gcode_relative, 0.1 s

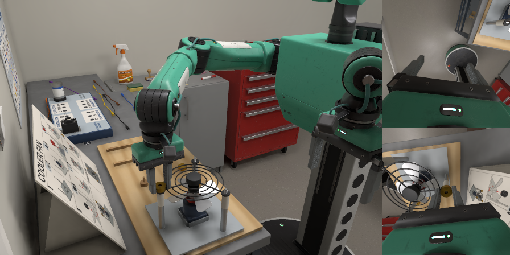R 702 91 156, 0 0 -100, 100 7 0, 29. L 436 356 264, 0 0 -100, 0 -100 0, 110. Base. Camera 903 650 605, -41 -80 -44, -89 45 1

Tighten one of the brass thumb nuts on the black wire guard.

T1 G91 G1 X0.0 Y0.0 Z0.0 A0.0 B0.0 C-7.2 S0.5
